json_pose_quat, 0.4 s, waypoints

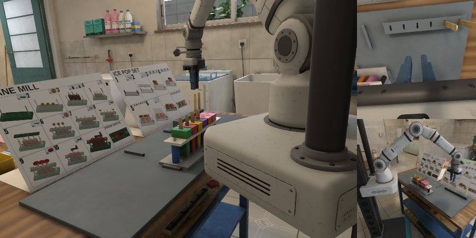R 674 -134 996, 0 0 -100, 47 -88 0, 17. Base. Camera -287 516 1171, 83 -49 -26, -52 -86 -5
{"arm": {"position": [0.674, -0.134, 0.996], "rotation": [0.001, -0.970, -0.243, -0.001], "gripper": 0.017}, "base": [0.000, 0.000, 0.000]}

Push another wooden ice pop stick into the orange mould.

{"arm": {"position": [0.757, -0.187, 0.974], "rotation": [-0.001, -0.970, -0.243, -0.004]}}
